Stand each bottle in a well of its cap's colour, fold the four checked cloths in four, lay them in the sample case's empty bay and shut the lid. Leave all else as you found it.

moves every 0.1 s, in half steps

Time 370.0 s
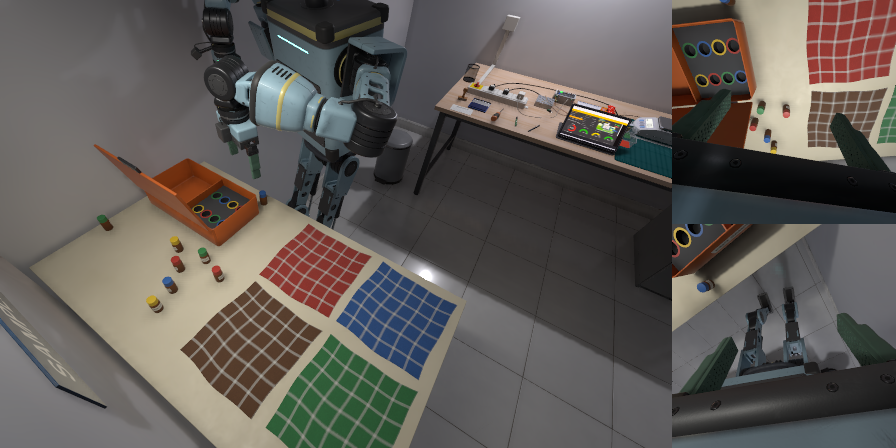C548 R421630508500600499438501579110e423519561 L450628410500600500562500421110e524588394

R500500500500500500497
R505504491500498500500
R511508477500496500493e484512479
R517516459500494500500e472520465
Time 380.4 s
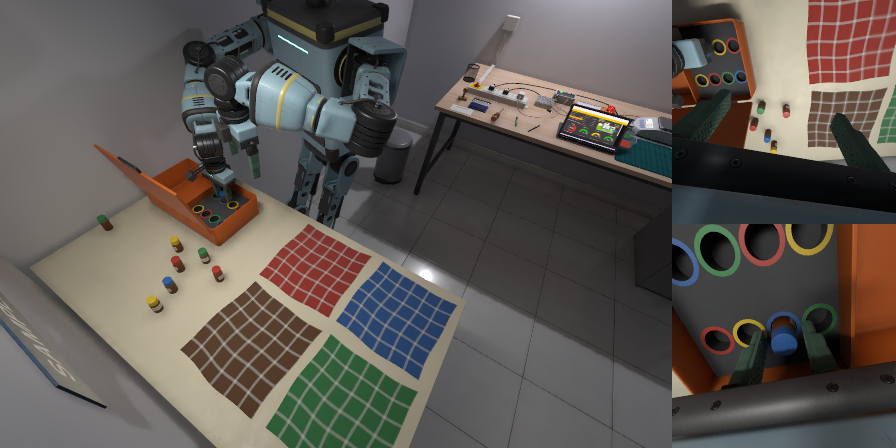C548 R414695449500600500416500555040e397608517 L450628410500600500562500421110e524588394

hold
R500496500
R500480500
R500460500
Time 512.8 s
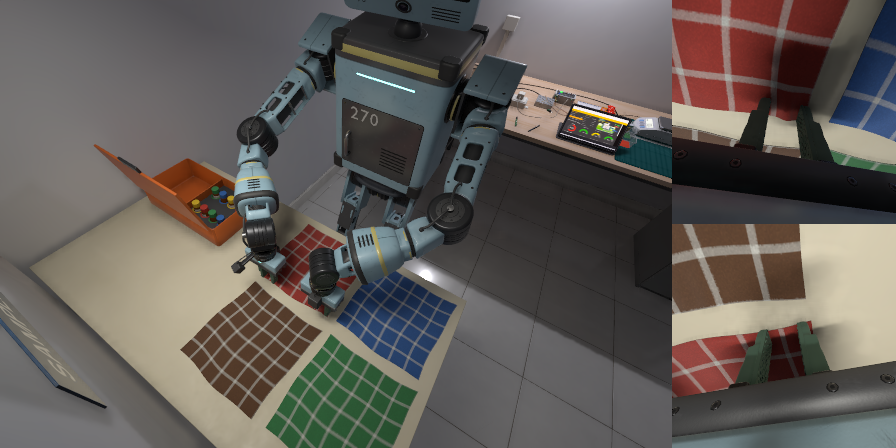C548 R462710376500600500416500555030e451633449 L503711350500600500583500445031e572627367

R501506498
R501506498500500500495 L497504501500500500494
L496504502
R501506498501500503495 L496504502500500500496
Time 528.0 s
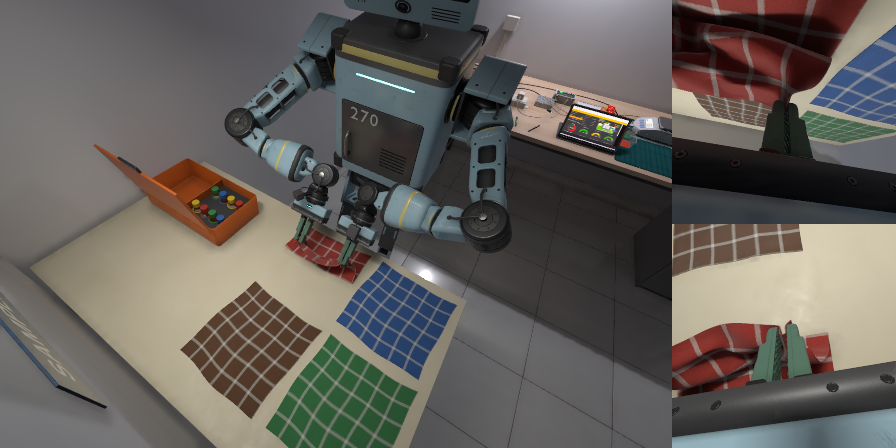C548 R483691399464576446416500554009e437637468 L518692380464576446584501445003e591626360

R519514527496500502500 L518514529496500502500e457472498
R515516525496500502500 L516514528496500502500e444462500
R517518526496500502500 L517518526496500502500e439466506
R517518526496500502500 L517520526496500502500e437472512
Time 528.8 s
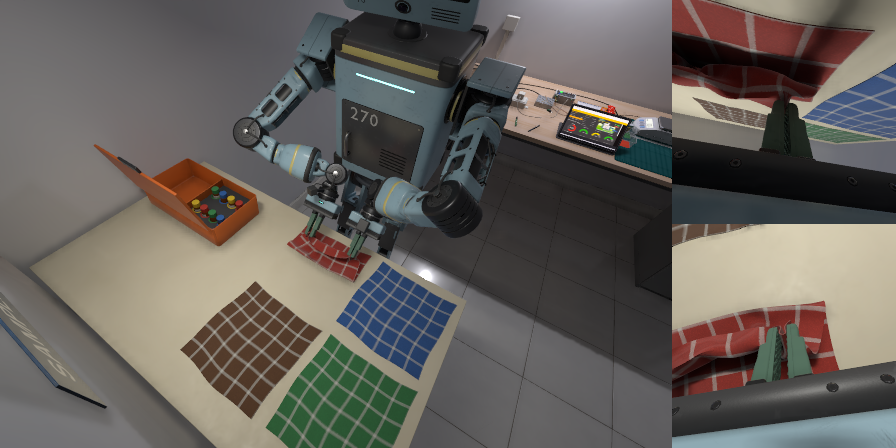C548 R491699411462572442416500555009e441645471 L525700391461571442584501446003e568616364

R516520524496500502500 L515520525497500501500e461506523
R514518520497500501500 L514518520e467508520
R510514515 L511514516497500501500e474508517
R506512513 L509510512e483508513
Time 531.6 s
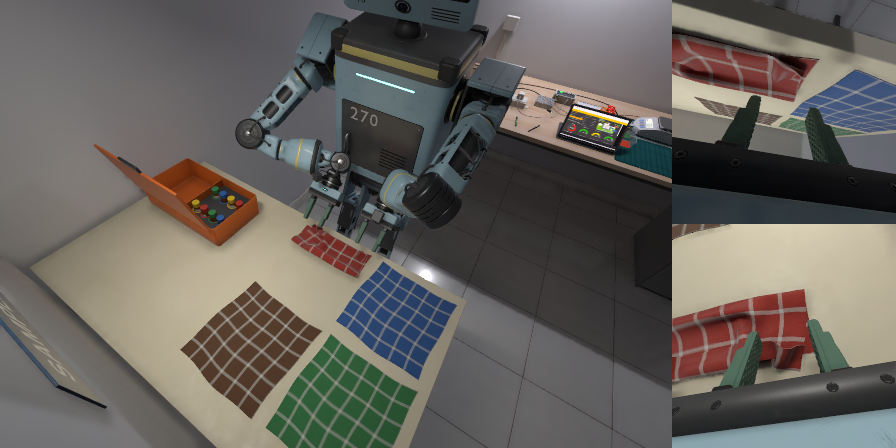C548 R493696424460569440416500555052e440648476 L537697399461569439584500446051e560615369

R501478505509500493500e490488497 L505480499509502493500
R501478505508500495500e492490498 L503480502508500495500
R501480503506500497500 L502478501506500497500
R502480501506500497500 L500478500506500497500
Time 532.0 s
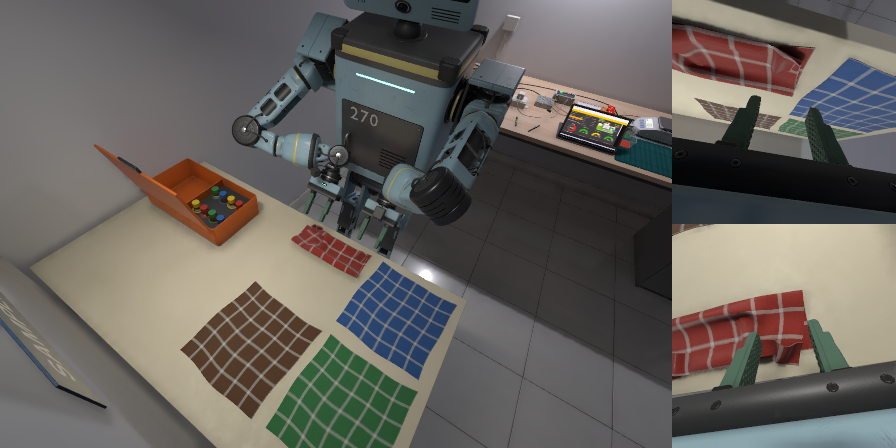C548 R493691425463574444416500554052e439645476 L538692399463574444584501445051e562609366

R502482501505500496500 L500482500505500496500
R500484500504500498500 L500486500504500498500
R499490502 L500490500
R500492500 L500492500501500498500
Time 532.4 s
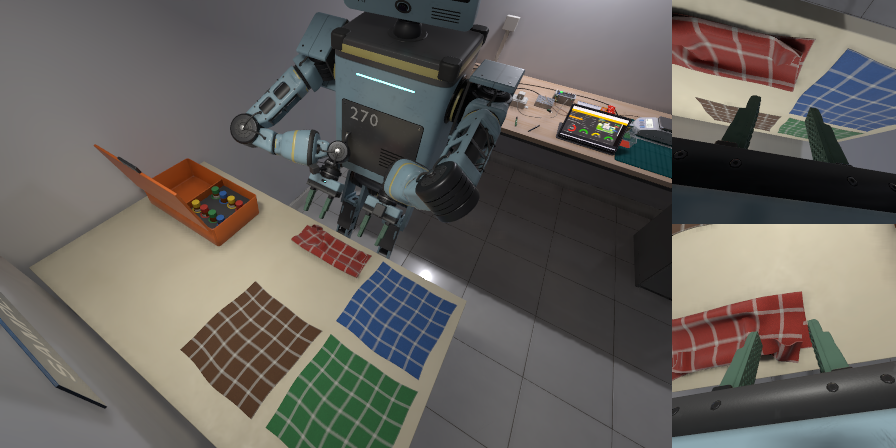C548 R493688425465576446416500554052e438644475 L538689399464576446584501446051e564605365

R502496501501500498500
hold
hold
hold
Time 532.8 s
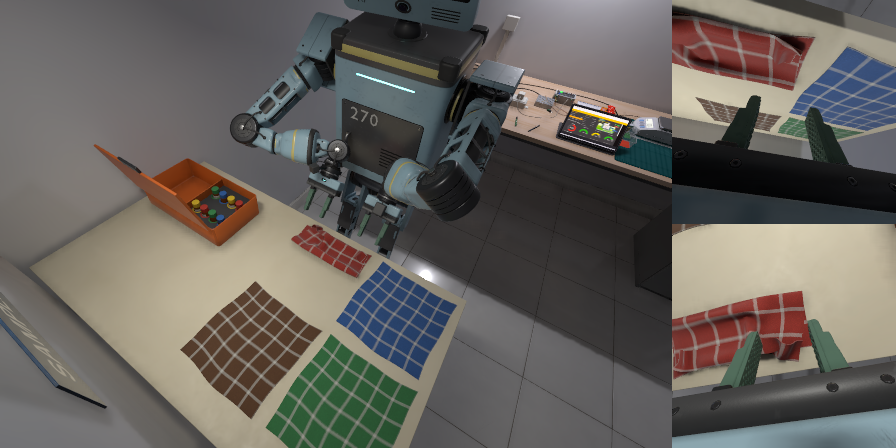C548 R493688425465577446416500554052e438644475 L538689399465577446584500445051e564604365

R498498496503496499500 L498498496504494500500
R497494494507488500503 L496494491508488498500
R496492491513482498500 L493490484511482497500
R495492488516476496500 L491490481515476497500
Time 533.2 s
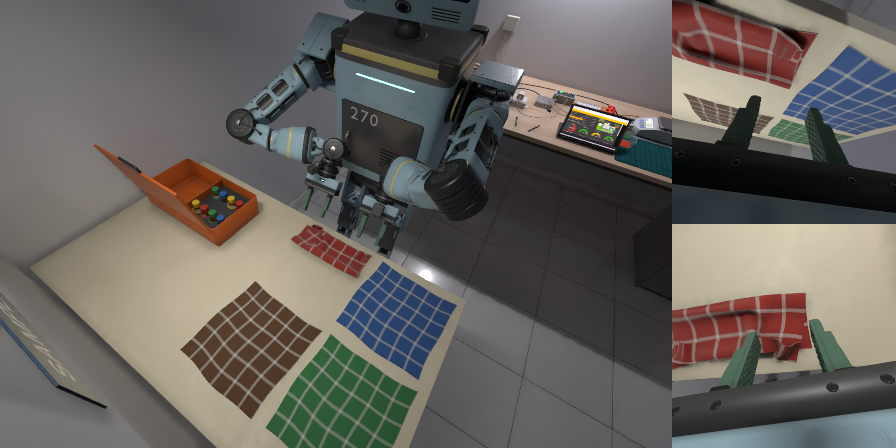C548 R493686424472581449411498545055e436641476 L536687396471581448589502455051e567602363

R495494488516472496500e472456500 L490492478518472497500
R494494490518472497500 L492492479519472495500
R494496490519472495500 L492492482519472495500
R495496488519472495503 L490494482516472496500
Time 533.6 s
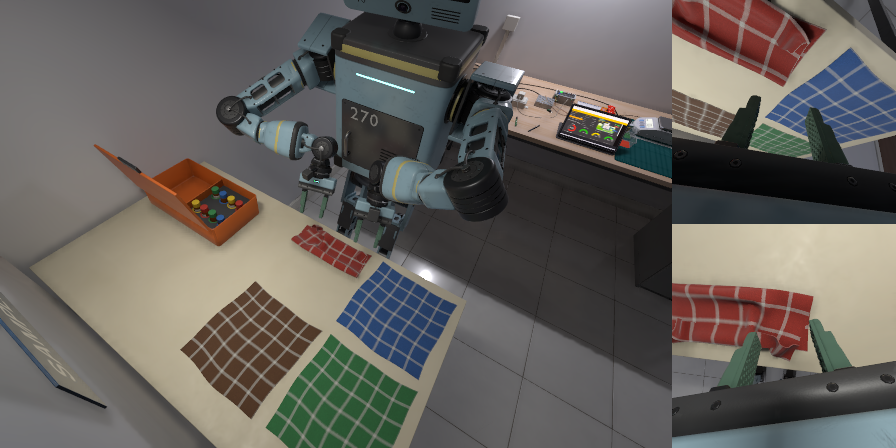C548 R492685421485588455403496525055e430632476 L534685392485588455597504475051e574598359

R496498491519472495500 L490496485516472496500
R496500491519472495500 L492498486519472495500
R495500492519472495500 L492498486519472495500
R495500492518470497503 L494498487518472497497
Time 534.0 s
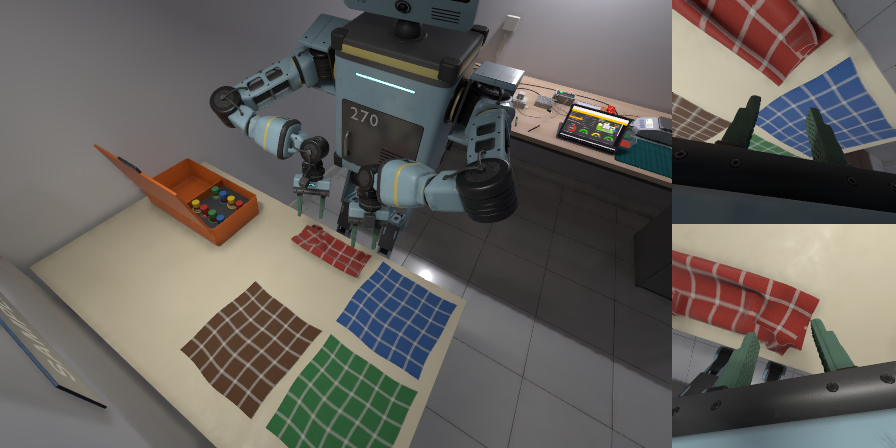C548 R491685419496594466400497503061e426624476 L532685389496594466600503497050e579597358

R495500492518470497500e491466492 L494500490518470497500
R497502494516472496500e494468490 L494502490518470497500
R497502494514470499500 L493502491513470501500
R494504494511468504500 L493504491510468503500
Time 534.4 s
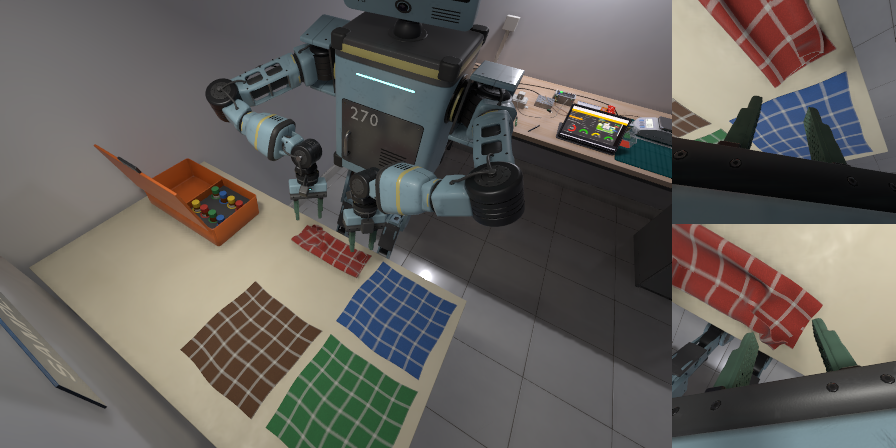C548 R490685418504597477402499480061e425618474 L531685387503597477598501520048e583598356

R495506492509468505500 L493506491509468505500
R493508491509468505503 L493508491509468505500
R495512492509466505500 L491512492509468505500
R495514492509466505500 L492514493509468505500
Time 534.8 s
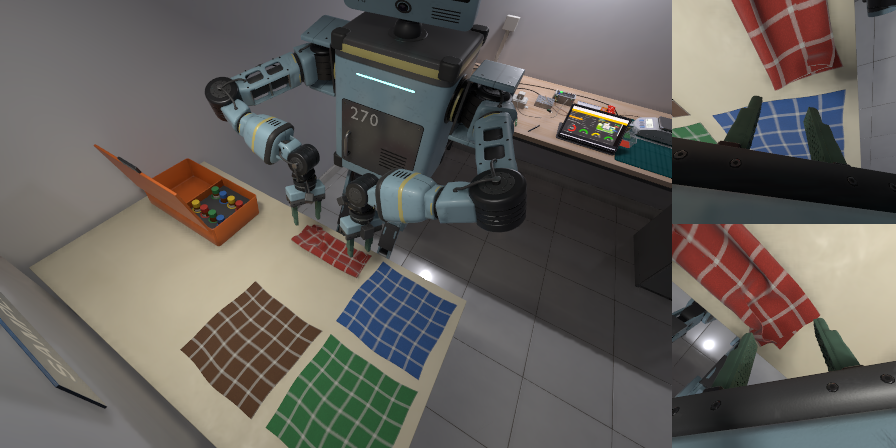C548 R489687416505599484410497456064e426616471 L529687385505599485590502544048e585601356

R494516494509468505500 L492516493509468505500
R494518494509468505500 L493518496509468505500
R496520495510468506500 L492520498509468508500
R497520494510468506500 L491520495508468507500
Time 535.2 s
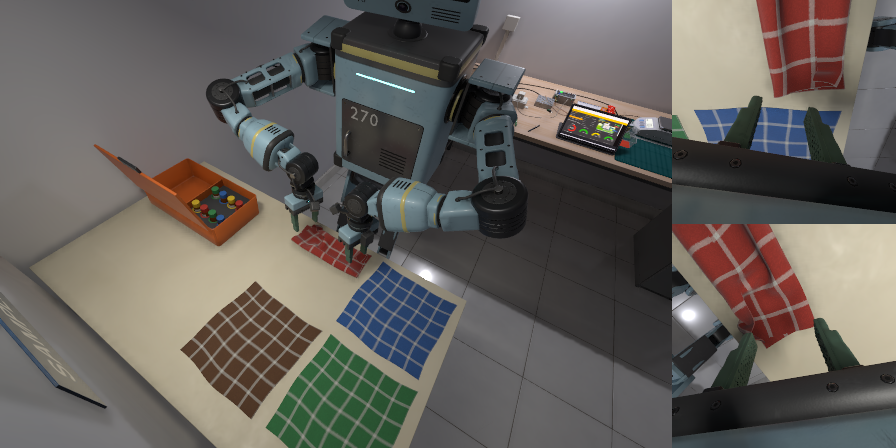C548 R488691415504600493424498435064e428615466 L528691384503600492576503565048e588606356

R497522494509468505500 L495522497509468505500e509516501
R496522495507470504503 L494522499509470505500
R496520495507474504500 L496520500507474504500
R498518496507478504500 L496518500505478503500
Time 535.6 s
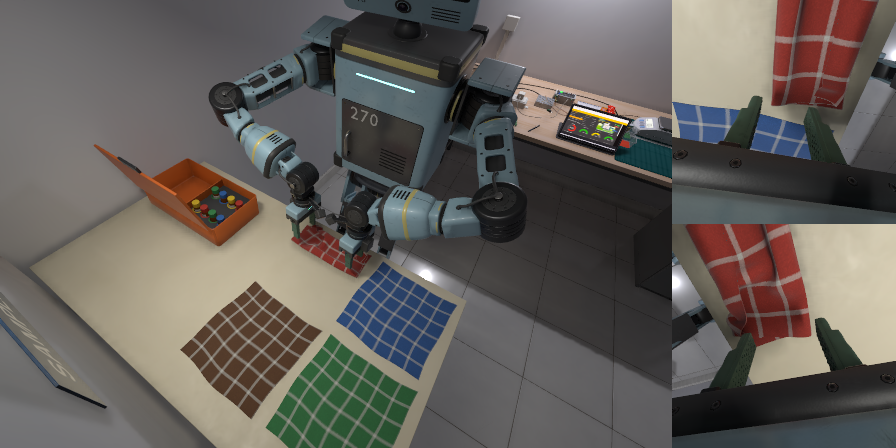C548 R487696414501600499439500420067e431615462 L527696384501600498560501580048e590610356

R499514497505484503500 L497514501505484503500
R498510499502488501500 L498510499503488502500
hold
hold
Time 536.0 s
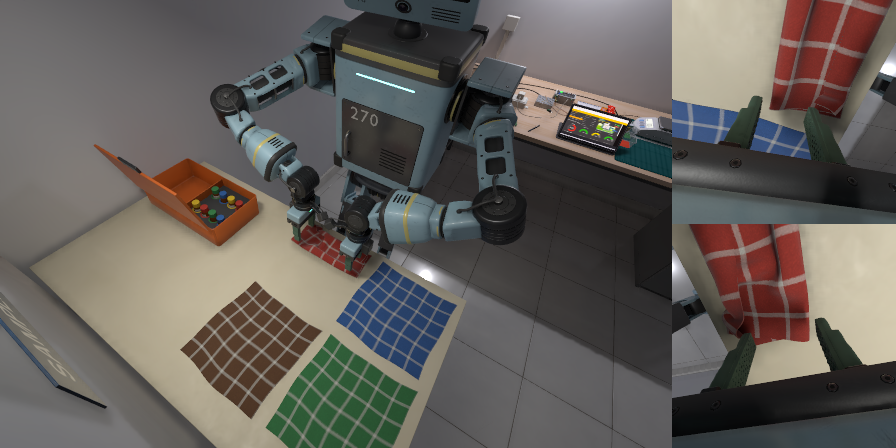C548 R487698414501600500446501416067e432616461 L526698384500600500554500584048e591612356

hold
hold
R498512499502500501497e504500493 L502514501502500501500
R497526501503500499494e507506492 L504528505503500499503
R496536500 L506540506
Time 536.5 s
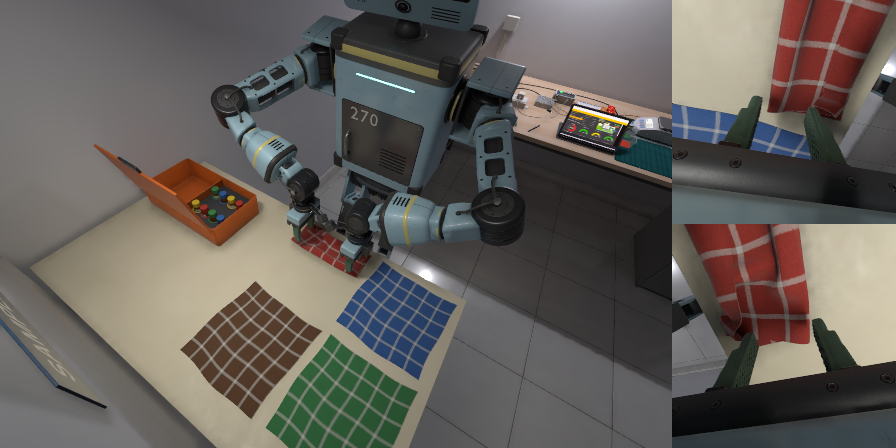C548 R487701414501600501445501416061e433616460 L527701384500600501554499584050e591614357

R496536500503500499500 L504540505503500499500
R497532501504500498500 L504534505
R498524499 L503524502503500499500
L502514501
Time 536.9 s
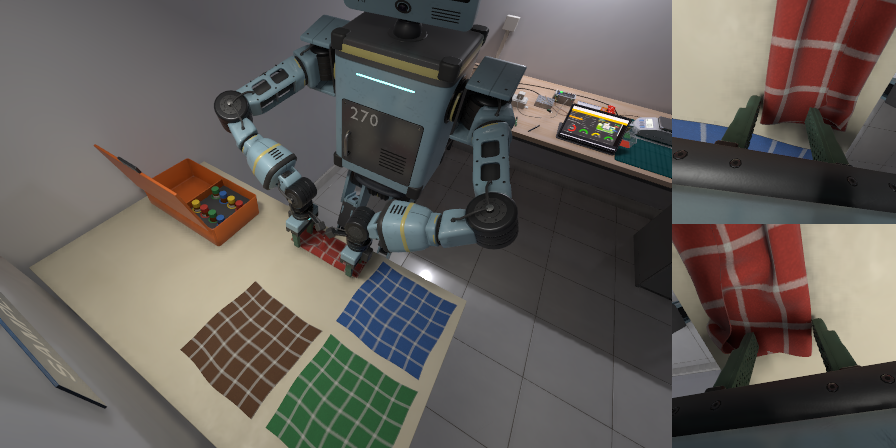C548 R486707413502600503445504416061e434620460 L528708385501600503554497584051e590618358

R500504500
hold
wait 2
R500502500
L500502500
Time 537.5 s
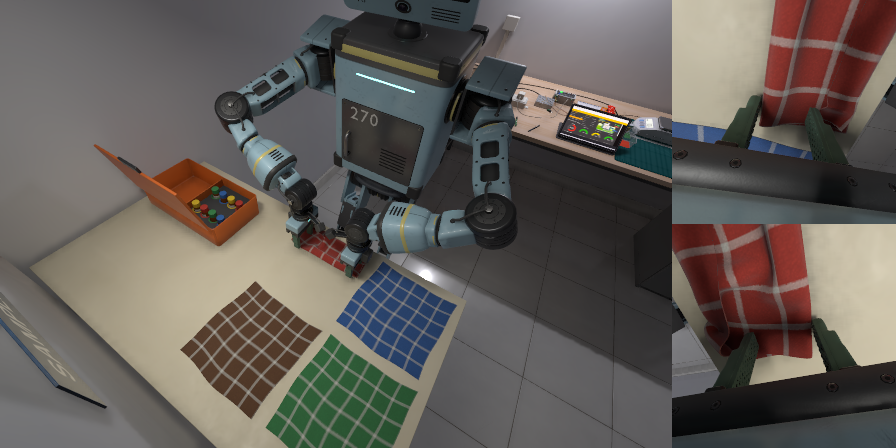C548 R486708413502600503445504416061e434621460 L528709385501600503554496584051e590619358

R500504500 L500504500
hold
R500504500 L502502501
L502502501
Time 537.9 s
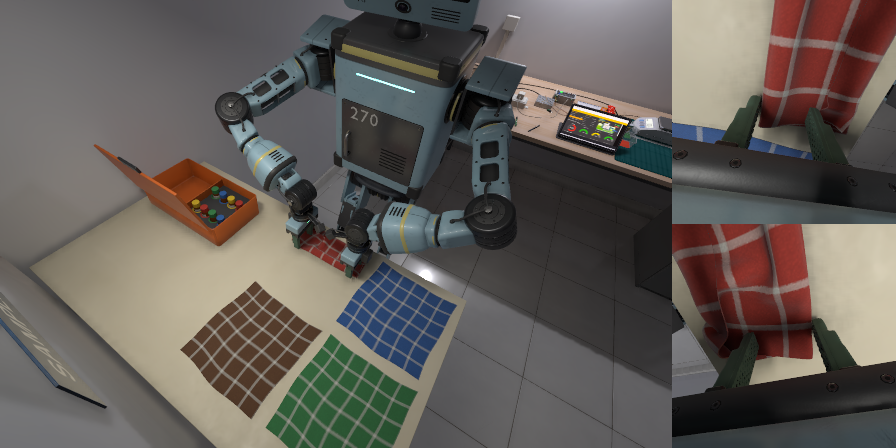C548 R486709413502600503445504416061e434621460 L528709385501600503554496584051e590619358

R500502500 L500504500
R500502500 L500504500
R500504500 L500504500
R500504500500500500493 L500502500500500500495
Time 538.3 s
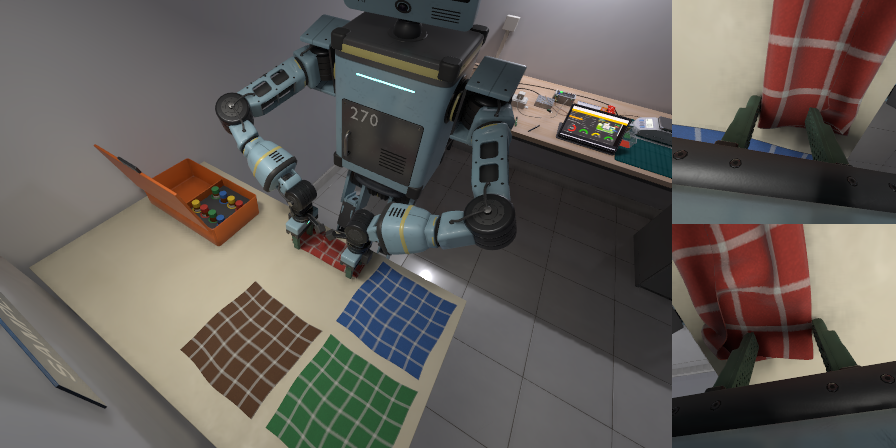C548 R486709413502600503445504416061e434621460 L528710385501600503554496584050e590619358

R498502499 L497502498
R498502496500500500490 L498502496500500500495
R496502495 L498502496
R496502495500500500493 L499502495500500500492
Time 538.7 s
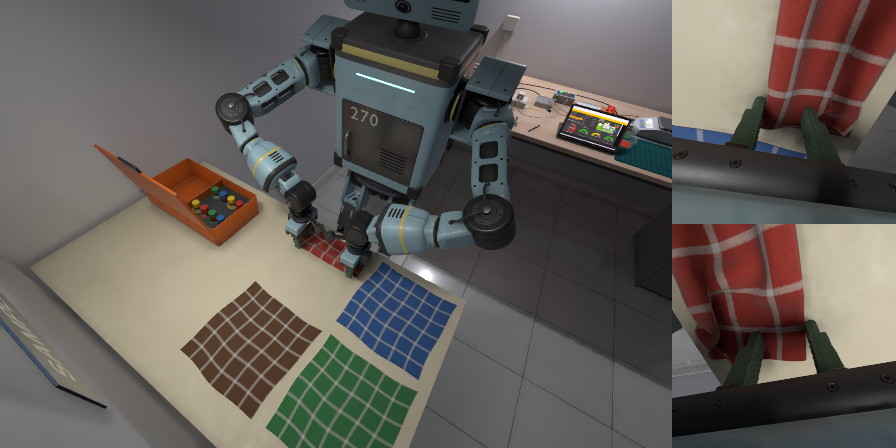C548 R485709412502600503445503416040e435621460 L528710385501600503554496584034e590620358

R494502494 L496504495
R497502494500500500495 L496504495500500500497
R497504494 L496504495
R496502495502500501493 L497502494500500500493
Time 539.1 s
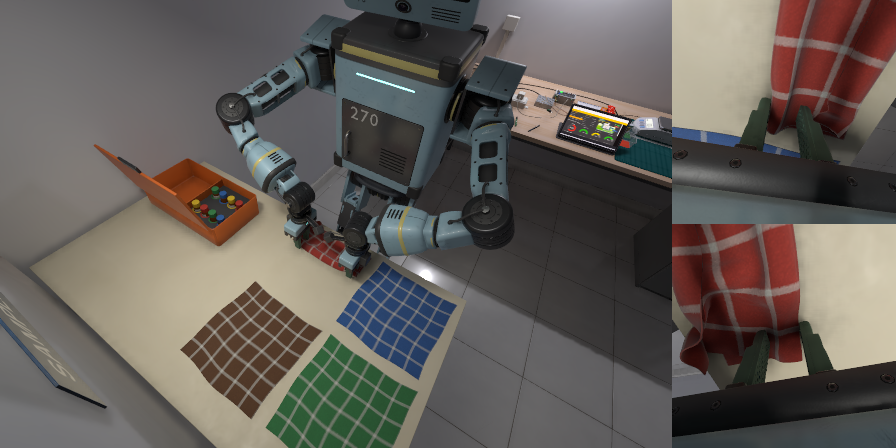C548 R485710411502600503445503416034e435621459 L527711384501600504554496584030e589620358

R496502495 L499502495
R496502495500500500495 L497504494498500499496
R494502494 L497502494
R494502494500500500494 L497502494499500502494
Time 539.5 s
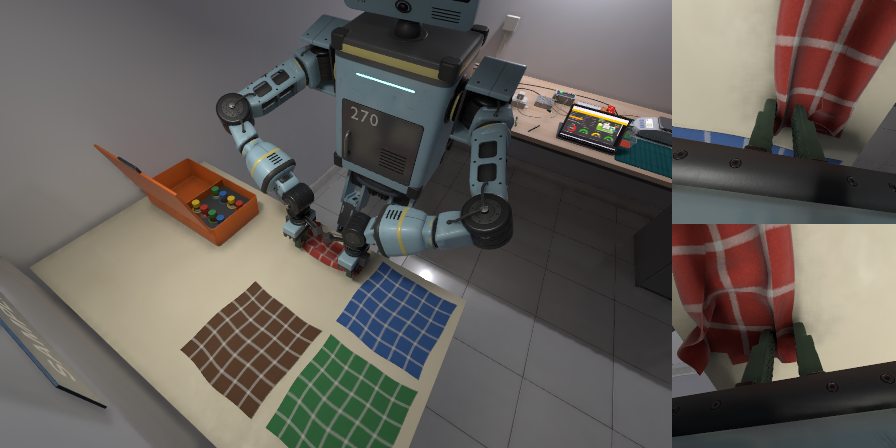C548 R484710410502600503445503416017e435621459 L526711383502600503554496584014e589620358

R495502492 L497502494
R497502494500500500494 L497502494500500500497
R495502492 L497502494
R494502494500500500496 L497502494500500500496
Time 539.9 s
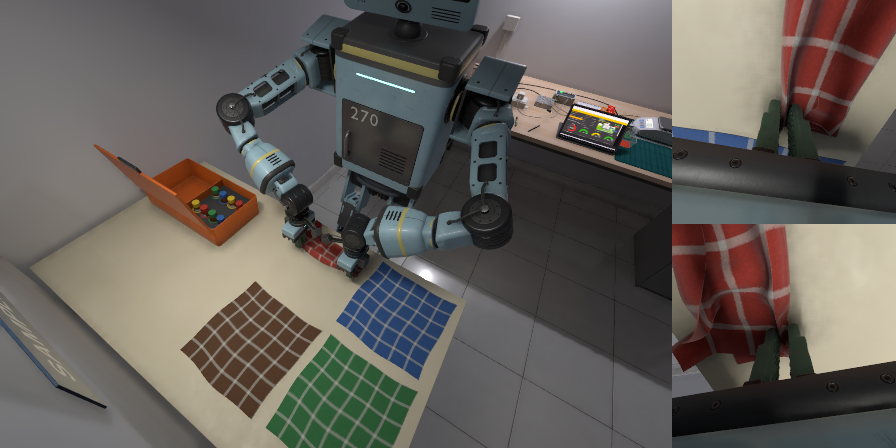C548 R483710409502600503446504416008e435621459 L526710382502600503554496584005e589620358

R494502494 L496502495
R494502494 L496502495
R495502492 L497502494
hold
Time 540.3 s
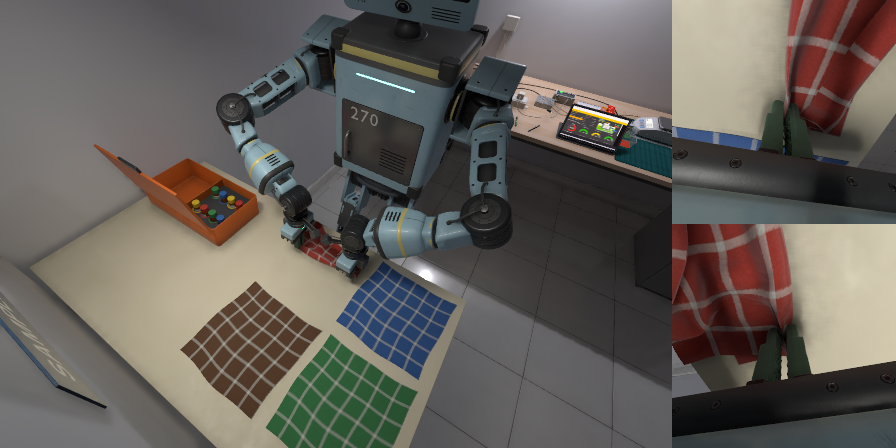C548 R482709408502600503446504416007e435621458 L525710381502600504554496584004e589620359

hold
R498502499500500500495
hold
hold
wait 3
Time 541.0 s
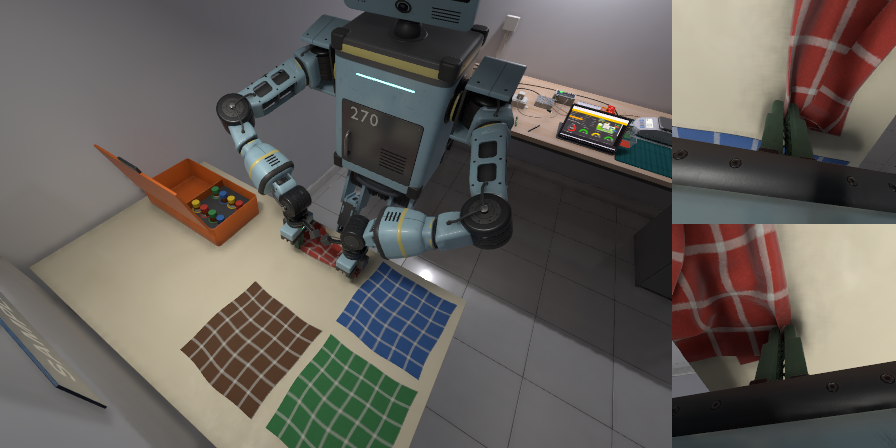C548 R482709408502600503446504416004e435621458 L525710381502600504554496584004e589620358

R500494500 L499494497497500501500
R498484499499500502500 L499484497
R498470499496500502500 L501472498496500502500
R499462502496500502500 L503462499496500502500
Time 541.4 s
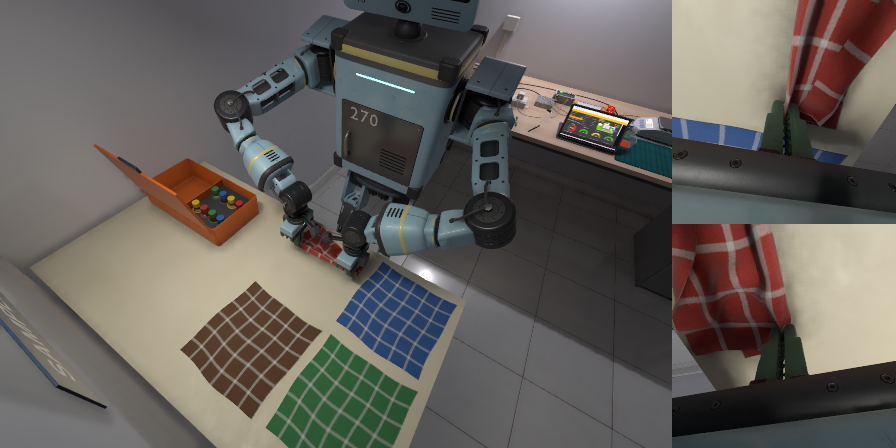C548 R482705407501600501446502416004e434619459 L525706380500600501555499584004e589618358

R499458502 L501456498496500502500
R497456501499500502500 L501456498497500501500
R497456501 L501456498
R500456500 L503456499
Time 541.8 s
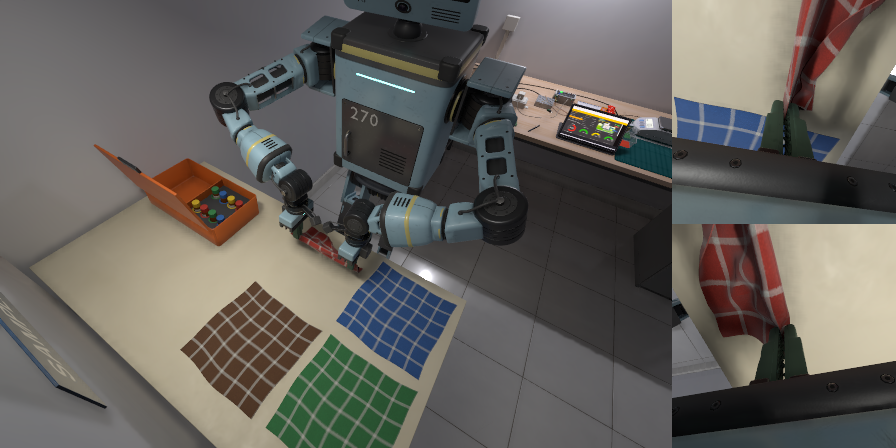C548 R482695408500600500445500416004e432614460 L525696380500600500554500584004e591612356

R499456502 L503456499
R499456502 L502456501
R499456502e493470500 L501454498
R498456499 L501454498
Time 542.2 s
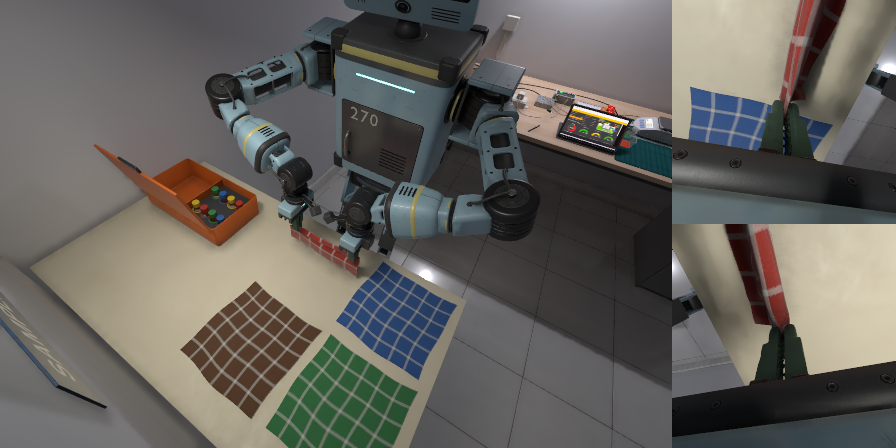C548 R482685408500600500446500416004e430609460 L525686380499600500554500584004e593607355

R500456500 L501456498
R499456502500502500500 L501456498
R499456502 L500456500e502468497
R499460502 L502460501
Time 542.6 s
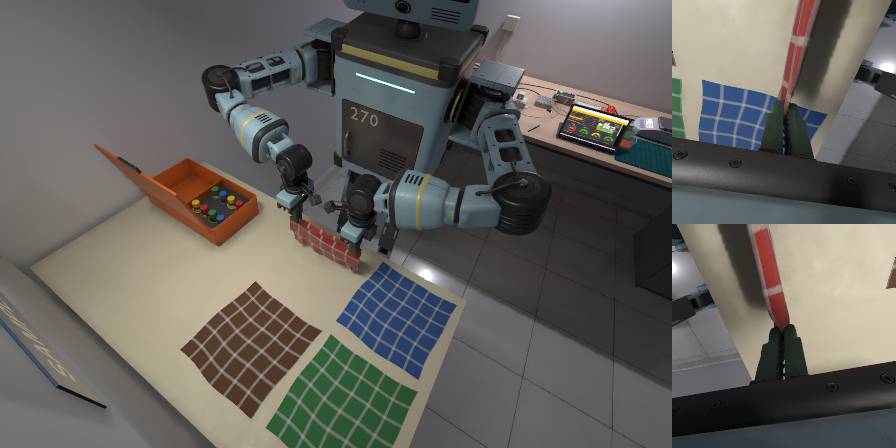C548 R482677408500600500445500417004e429604461 L525678380499600500554500584004e594601354

R498464499 L501466498
R498470499 L501470498
R500480500 L501478498
R500486500 L501484498
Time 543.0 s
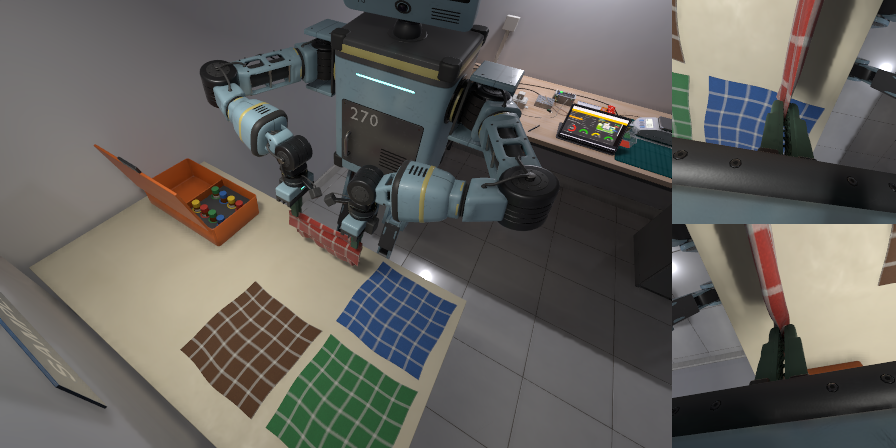C548 R482670408500600500445500416004e428600462 L525671380500600500554500584004e595597354

R500492500
L500498500
hold
R497502501
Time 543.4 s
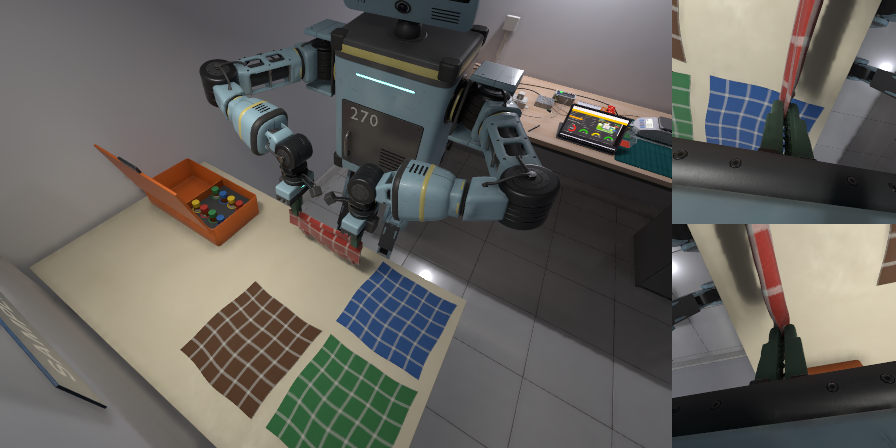C548 R482669408500600500445500416004e428600462 L525670380500600500554500584004e595597354

hold
hold
hold
hold
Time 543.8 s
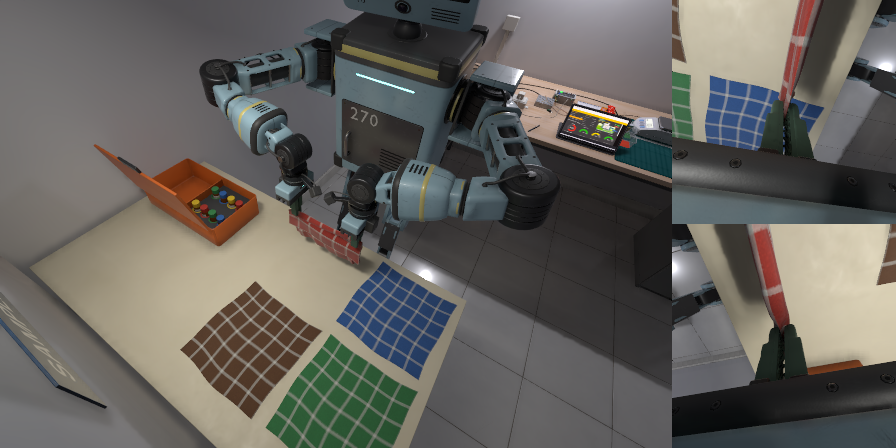C548 R482669408500600500445500417004e428600462 L525670380500600500554500584004e595597354

hold
hold
hold
hold
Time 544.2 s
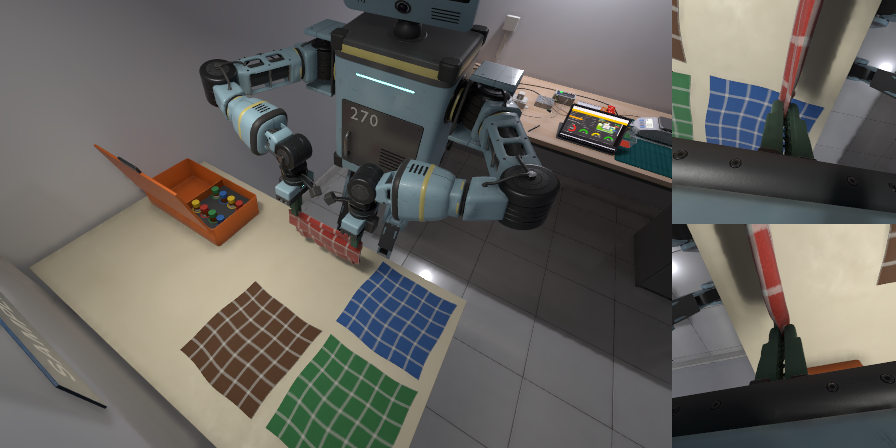C548 R482669408500600500445500417004e428600462 L525670380500600500554500584004e595597354

hold
hold
hold
hold
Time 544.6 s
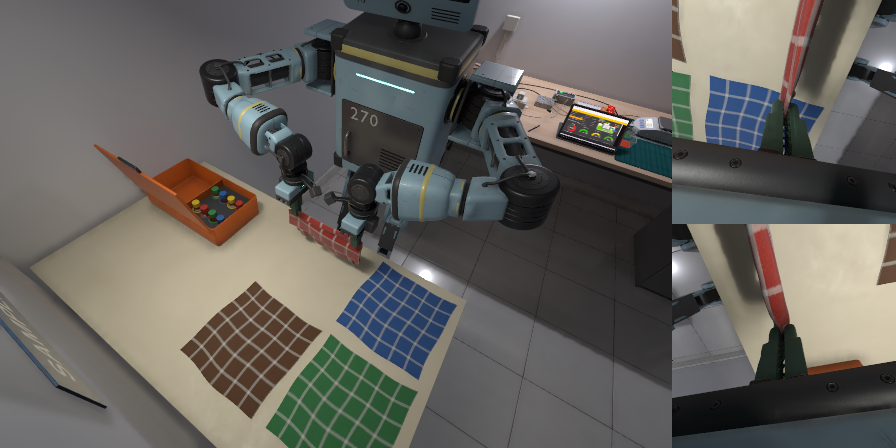C548 R482669408500600500445500417004e428600462 L525670380500600500554500584004e595597354

hold
hold
hold
R495500492 L498502492
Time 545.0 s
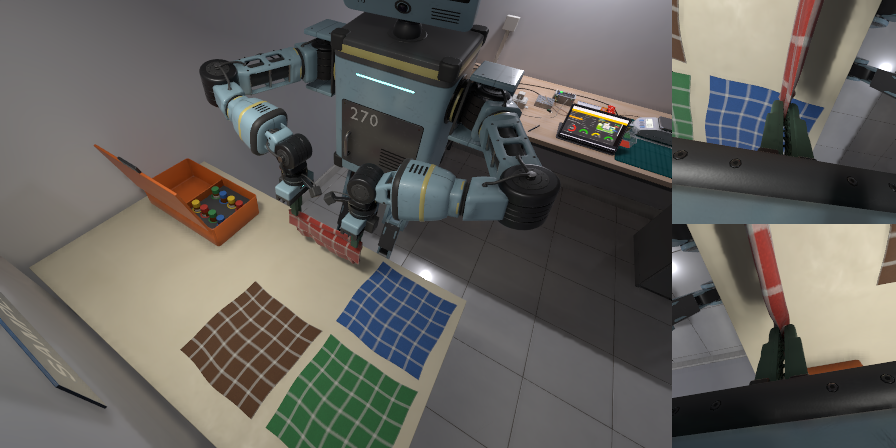C548 R482669408500600500445500416004e428600462 L525670380500600500554500584004e595597354

R490502482 L491502483
R483504474 L482502475
R478504466e509496489 L477504468
R477506461e511496486 L473506463
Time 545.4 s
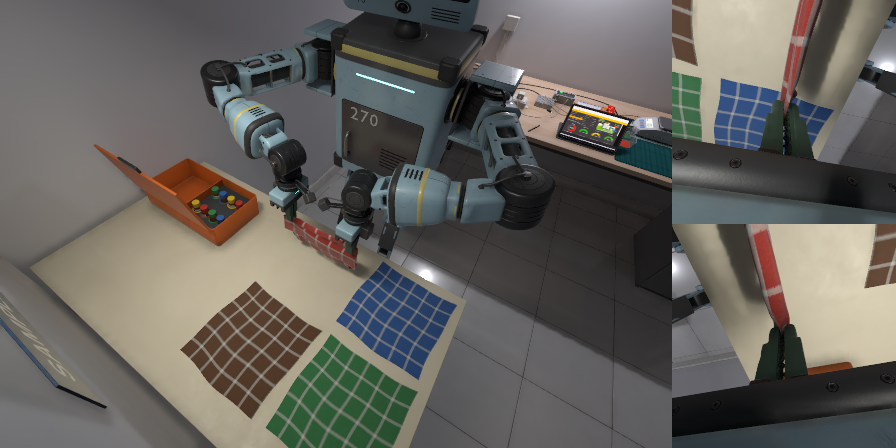C548 R478669402500600500445500417004e429600460 L521670374500600500554500584004e593597354

R475506460 L472506460
R477510461 L474510461
R475510460 L474510461
R476512462 L474512461
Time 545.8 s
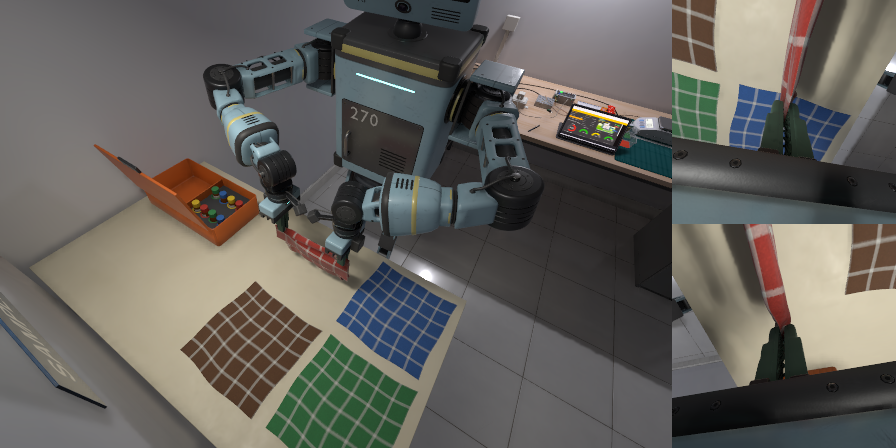C548 R473672393500600500445500417004e432601457 L515673365500600500554500584004e589599355

R476514462 L476514462
R477518463 L476518465
R479524469499500502500 L479524469497500501500
R490532485492500505500 L490530485492500505500
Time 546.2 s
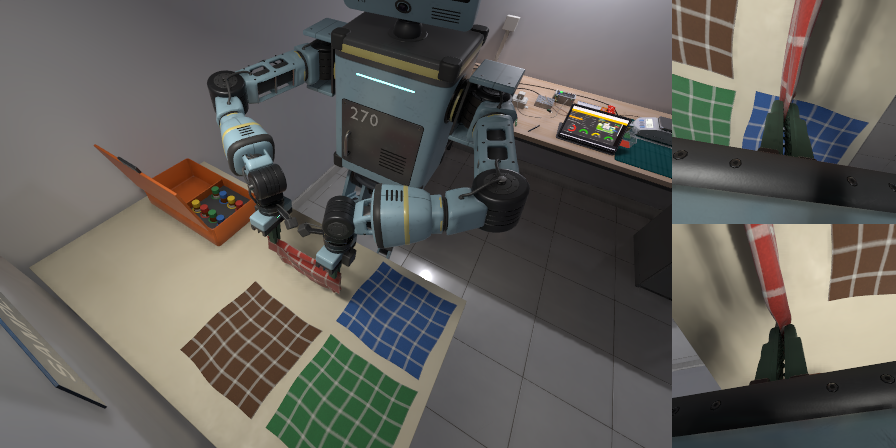C548 R468676386500600500445499417004e434604454 L510677358499600499554501584004e585602356

R502536504487498511500 L503536502486500508500
R511534520484498511500e489506514 L513534517482500510500
R515528525482500510500e488502516 L515530525484500511500
R519528527483500509500 L516528528484500511500
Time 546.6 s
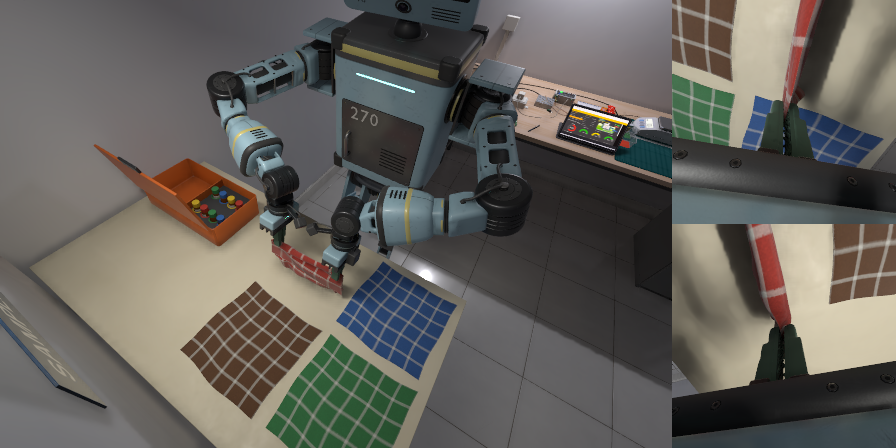C548 R471683390491599487446485417004e433605456 L513684362492599487554515583004e588604356

R520528528486500508500 L519528527485500510500
R519526530485500510500 L519526530485500510500
R519524530485500510500 L519524530485500510500
R519524530485500510500 L521524531486500508500e507512500
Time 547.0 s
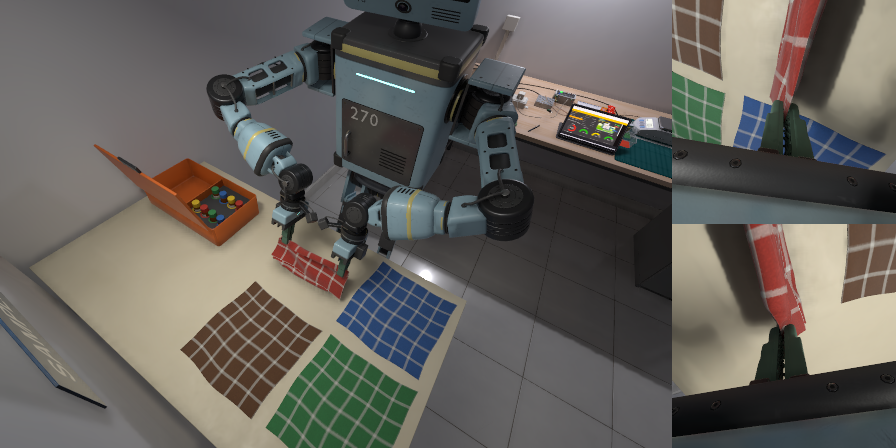C548 R475689396485596477447472420004e431609459 L517690369485596476552529580004e591607355

R519522530485500510500 L521524531486500508500
R521524531485500510500 L519524530485500510500
R519522530485500510500 L519524530487500511500
R519522530485500510500 L519524530485500510500
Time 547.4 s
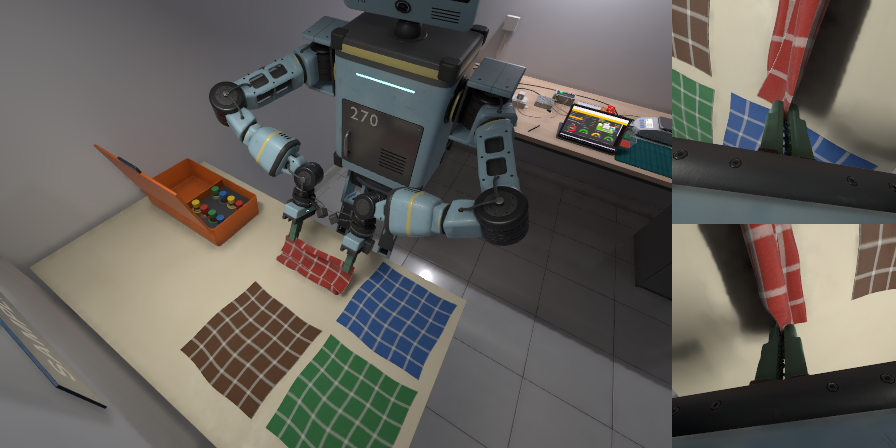C548 R479694403478591466450460424004e431614461 L522695375478591466550541577004e592612356

R519522530485500510500 L519522530485500510500
R521522531487498511500e511528497 L519522530485500510500
R521520531485498510500e512528495 L521522531485500510500
R521518531485500510500e513532498 L520520533485500510500
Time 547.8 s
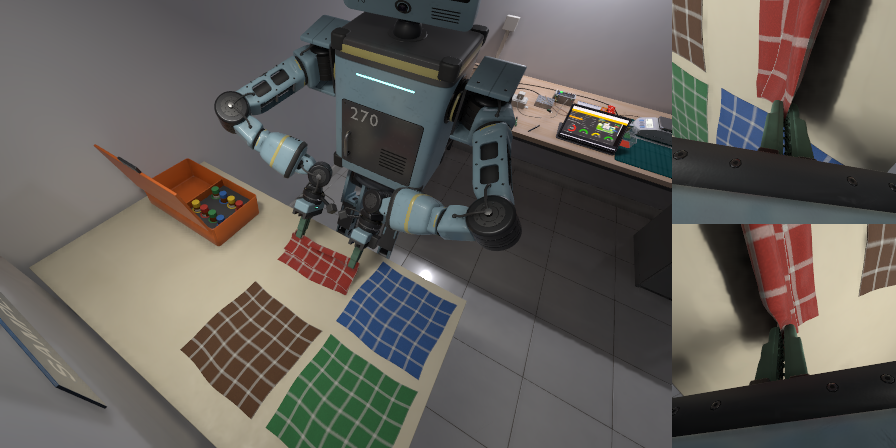C548 R484699410472585457453448428004e433620461 L526700382471585456547553571004e592620358

R522518534485500510500e516538500 L522518534486500508500e486528512
R520516533485500510500e519536499 L518514536486500508500e448494509
R520514533486500508500 L518516536488500509500e396456511
R519510527489500507500 L517512526488500509500e384446520
